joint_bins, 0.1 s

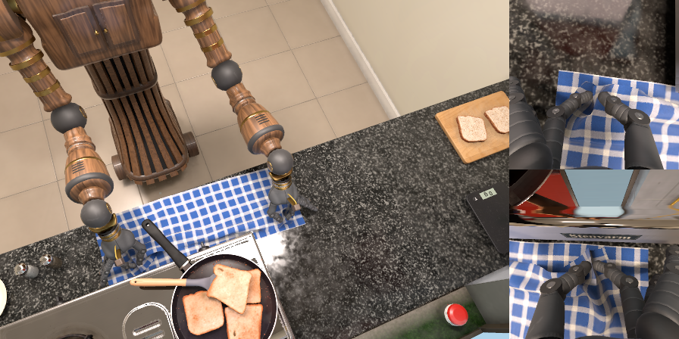R joints 26 -9 77 -3 -74 86, 709 -140 38, 49 10 -86, 12 -99 -5, 1, tips 0 -13 145, 23 100 131, 0 6 147, -23 96 135. L joints 32 13 65 15 -68 84, 737 349 21, 49 -2 -87, 0 -100 3, 7, tips 0 15 145, 23 -102 129, 0 -9 147, -23 -99 133. Torso joints 828. Camera 976 54 1257, -32 20 -93, 37 93 7

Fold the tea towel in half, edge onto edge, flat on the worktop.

128 128 128 128 128 128 0 128 128 128 128 128 128 128 128 128 128 128 128 128 128 128 128 128 128 3 128 127 127 128 129 129 128 133 126 128 128 128 128
